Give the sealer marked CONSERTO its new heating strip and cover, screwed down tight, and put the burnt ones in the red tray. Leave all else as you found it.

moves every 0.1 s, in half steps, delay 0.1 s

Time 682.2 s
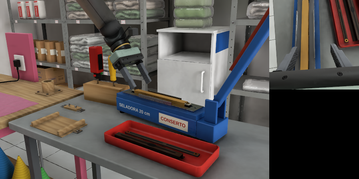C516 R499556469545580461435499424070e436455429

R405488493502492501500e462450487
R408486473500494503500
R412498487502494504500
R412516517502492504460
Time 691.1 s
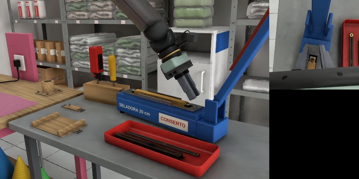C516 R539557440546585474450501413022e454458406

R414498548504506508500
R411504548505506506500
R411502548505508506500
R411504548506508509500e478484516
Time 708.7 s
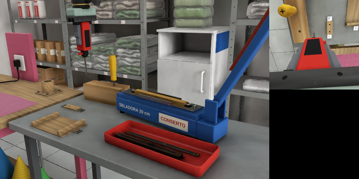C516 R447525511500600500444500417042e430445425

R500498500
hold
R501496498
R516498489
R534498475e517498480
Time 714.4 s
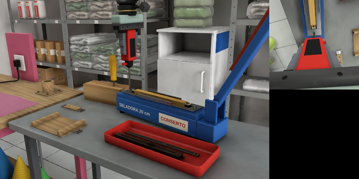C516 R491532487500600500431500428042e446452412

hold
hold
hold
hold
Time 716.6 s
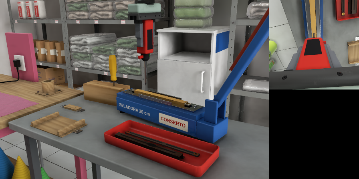C516 R507524472500600500432500427042e450450404

R571500429500502500500
R573500430
R571498429498502499500e529534474
R571498429e530538477
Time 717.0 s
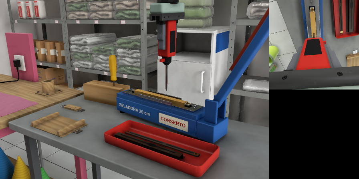C516 R524524456500600500431500428042e455455397

R568500433500502500500
R554504448
R538506463
R519502482
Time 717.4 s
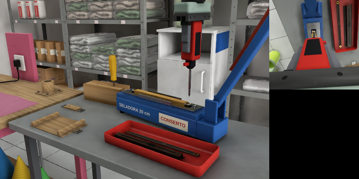C516 R538524442500600500430500428042e461464394

hold
hold
hold
hold
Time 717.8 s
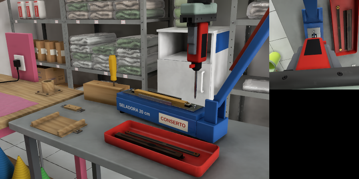C516 R541525439500600500430500428042e462466394

R500514500
R500526500
R500528500
R500522500
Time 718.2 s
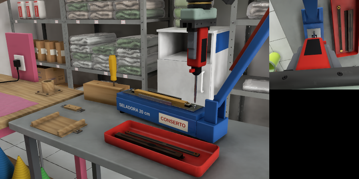C516 R541529439500600500430500428042e463467394

R500518500
R500516500
R500518500
hold
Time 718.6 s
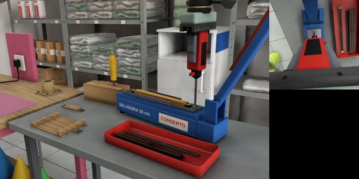C516 R541530439500600500430500429042e463467393

hold
hold
hold
R500518500
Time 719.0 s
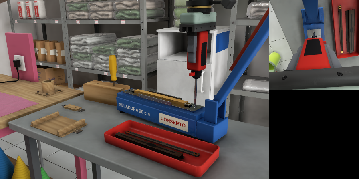C516 R541531439500600500430500429042e463467393

hold
R500518500
hold
hold
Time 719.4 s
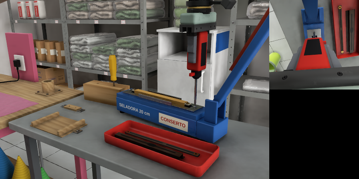C516 R541531439500600500430500429042e463467393

R500518500
hold
hold
hold
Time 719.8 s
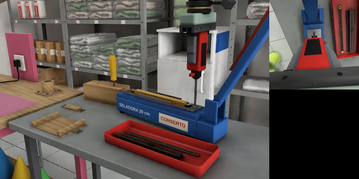C516 R541531439500600500430500428042e463467393

R500518500
hold
hold
hold
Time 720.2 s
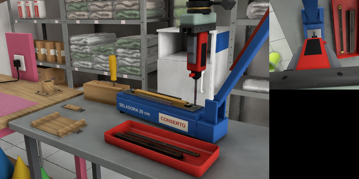C516 R541531439500600500430500428042e463467393

hold
hold
R500518500
hold
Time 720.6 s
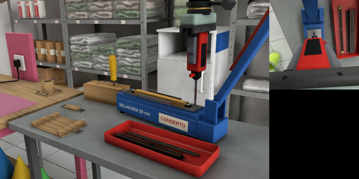C516 R541531439500600500430500429042e463467393

hold
hold
hold
hold
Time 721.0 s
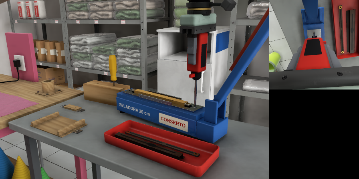C516 R541532439500600500430500428042e463467393

hold
hold
hold
hold
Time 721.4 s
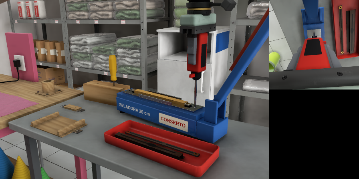C516 R541532439500600500431500428042e463467393

hold
hold
hold
hold
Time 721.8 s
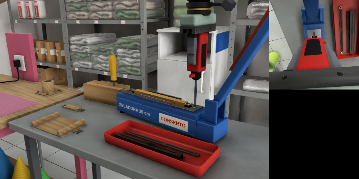C516 R541532439500600500431500427042e463467393

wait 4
R500510500499500502500
R500506500499496502500
R500502500
R500496500
R500480500
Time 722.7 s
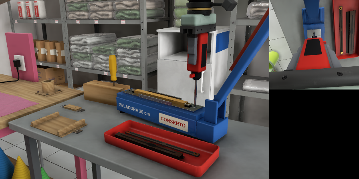C516 R541532439500600500432500426042e463468393

R495462504
R470458520500498500500
R446476542500496500500
R431488555500496500500
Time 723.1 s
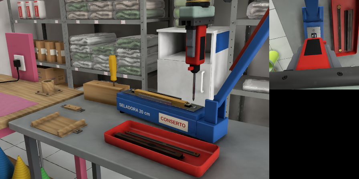C516 R538526441500600500433500426042e461464394

R421494561500496500500
R421498561500496500500
R420498563500496500500
R420498563500494500500e476470512
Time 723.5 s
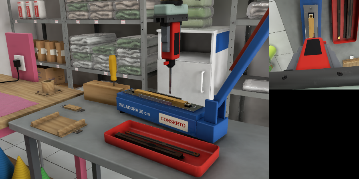C516 R522525454500600500435500424042e454453395

R420498563
R421498561500496500500
R420498563502494501500
R421498561502494501500
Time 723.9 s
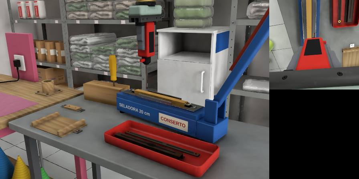C516 R504525468500600499438500422042e449447399

R423500559500496500500
R421500561500496500500
R420498563500496500500
R421498561500496500500
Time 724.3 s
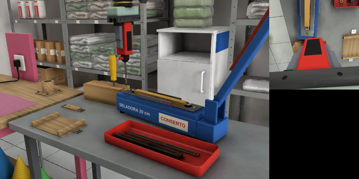C516 R486525482500600500441500419042e443443406

R420498560500496500500
R420498560e479504534
R420500560502498501500
R426502565
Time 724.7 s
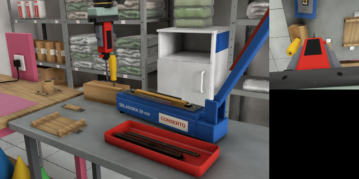C516 R468525496501600500443500418042e437443414

R436502572
R466510582
R495516589
R509516577500500500500
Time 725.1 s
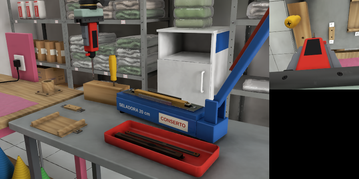C516 R455526512500600500444500417042e433449426

R512510554
R508502526
hold
hold
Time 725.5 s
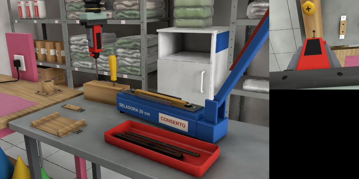C516 R457529525500600500444500417042e431461438

hold
R500516500
R498532499
R500536500
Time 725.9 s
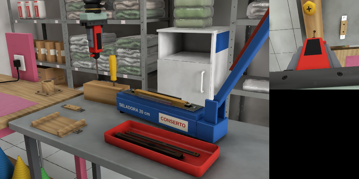C516 R457531524500600500444500417042e431462438

R501532498
R500546500
R500558500
R500558500
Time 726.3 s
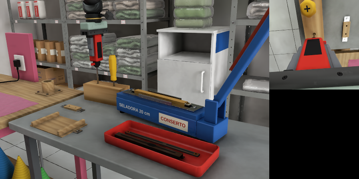C516 R457540524500600500444500417042e432464439

R500548500
R500528500
hold
hold
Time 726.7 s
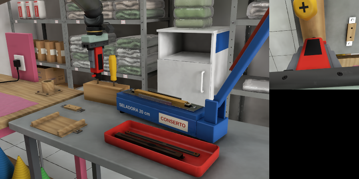C516 R457551525500600500444500417042e433468440

R500502500500500500528
hold
hold
hold
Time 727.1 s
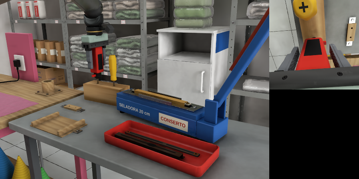C516 R457551524500600500444500417070e433468440

hold
hold
R500480500
R500454500
R500430500e497476490
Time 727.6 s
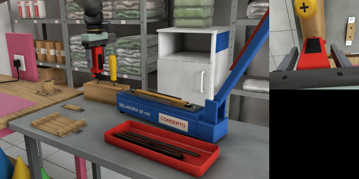C516 R457548524500600500444500417070e433468440

R500416500
R500408497
R494412491497500498500
R481434468491500488500
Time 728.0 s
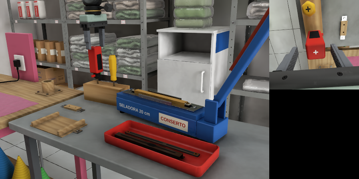C516 R457529524500600500444500417070e431461438

R468458443486500479500
R460470427482500474500
R460474427480500473540
R459476429480500473500
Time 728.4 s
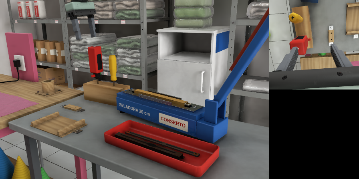C516 R449519511517598489444500417075e424446431

R459476432482500474500e459450472
R469480444484500481500e470466477
R479488462490500487500
R487494480495500494500
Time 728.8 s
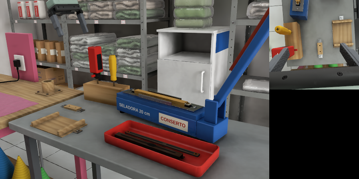C516 R442515497533592478444500417110e415434425

hold
hold
hold
hold
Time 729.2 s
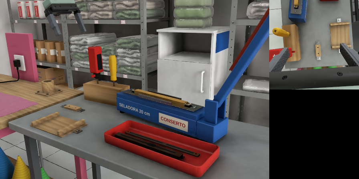C516 R441514496535591476444500417110e413433424

hold
hold
hold
hold
